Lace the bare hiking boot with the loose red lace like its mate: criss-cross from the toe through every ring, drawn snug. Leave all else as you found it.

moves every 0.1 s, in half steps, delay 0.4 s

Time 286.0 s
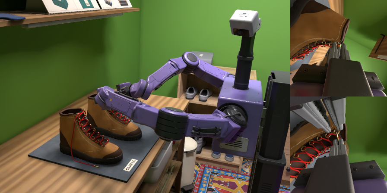C520 R459618577425538554475408530003e555581609 L453616565479535591475408530012e521594453

hold
hold
hold
hold
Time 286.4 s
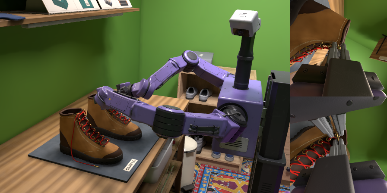C520 R457618576418536544475408530003e555580613 L452617569479536591475408530012e520594456

L500502500
L500502500500500500488
hold
hold
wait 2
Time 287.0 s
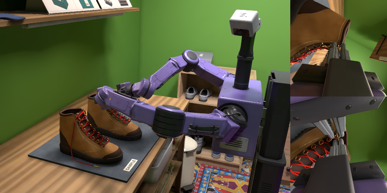C520 R457618575417537543475408530003e556580614 L452617569479536591475408530012e520593456

hold
R500502500500500500510
R500502500500500500509
hold
L500502500
hold
